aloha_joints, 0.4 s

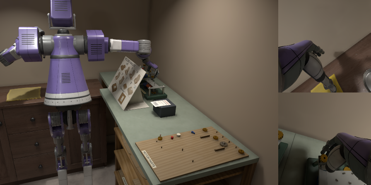R joints 108 100 -115 93 51 -81 111, 240 -669 109, -1 0 -100, -32 -95 0, 25, tips 15 27 124, 24 67 126, 6 66 125, -10 42 57. L joints 68 42 -41 116 44 -98 48, 495 175 245, 0 0 -100, -100 0 0, 96, tips 15 12 123, 21 -106 124, 4 -106 125, -13 -107 122. Torso joints 515. Base. Camera -1455 -59 725, 88 -26 -39, -27 -96 4
[1.189, 0.742, -0.711, 2.030, 0.770, -1.717, 0.831, 1.00, 0.015, 0.012, 0.123, 0.021, -0.106, 0.124, 0.004, -0.106, 0.125, -0.013, -0.107, 0.122, 1.880, 1.752, -2.004, 1.623, 0.897, -1.413, 1.938, 0.26, 0.015, 0.027, 0.124, 0.024, 0.067, 0.126, 0.006, 0.066, 0.125, -0.010, 0.042, 0.057, 0.515, 0.000, 0.000, 0.000]

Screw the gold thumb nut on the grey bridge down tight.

[1.189, 0.741, -0.712, 2.028, 0.769, -1.716, 0.831, 1.00, 0.015, 0.012, 0.123, 0.021, -0.106, 0.124, 0.004, -0.106, 0.125, -0.013, -0.107, 0.122, 1.805, 1.978, -1.943, 1.724, 0.866, -0.874, 1.214, 0.27, 0.015, 0.027, 0.124, 0.024, 0.065, 0.125, 0.006, 0.067, 0.125, -0.010, 0.041, 0.065, 0.515, 0.000, 0.000, 0.000]
